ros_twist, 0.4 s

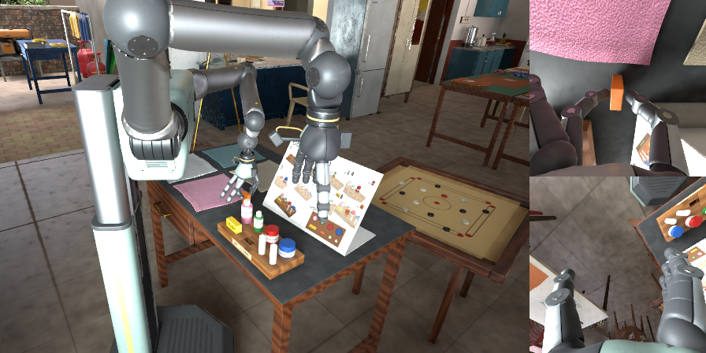R 410 -435 1219, 0 0 -100, 0 100 0, 126, tips 0 -75 145, 23 74 147, 0 74 147, -23 74 147. L 323 223 849, 1 0 -100, 86 51 1, 23, tips 0 21 145, 23 -102 129, 0 -20 147, -23 -103 129. Base. Camera 230 -1044 1565, 11 89 -45, 99 -11 4

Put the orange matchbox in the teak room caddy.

right_twist: {linear: {x: 0.000, y: 0.000, z: 0.000}, angular: {x: 0.00, y: 0.00, z: 0.00}}
right_gripper: {position: 0.126}
right_thumb: {thumb_x: 0.000, thumb_y: 0.000, thumb_z: 0.000}
right_index: {index_x: 0.000, index_y: 0.000, index_z: 0.000}
right_middle: {middle_x: 0.000, middle_y: 0.000, middle_z: 0.000}
right_ring: {ring_x: 0.000, ring_y: 0.000, ring_z: 0.000}
left_twist: {linear: {x: 0.000, y: 0.000, z: 0.000}, angular: {x: 0.00, y: 0.00, z: 0.00}}
left_gripper: {position: 0.000}
left_thumb: {thumb_x: 0.000, thumb_y: -0.012, thumb_z: 0.000}
left_index: {index_x: 0.000, index_y: 0.000, index_z: 0.000}
left_middle: {middle_x: 0.000, middle_y: 0.013, middle_z: 0.000}
left_ring: {ring_x: 0.000, ring_y: 0.000, ring_z: 0.000}
cmd_vel: {linear: {x: 0.000, y: 0.000}, angular: {z: 0.000}}
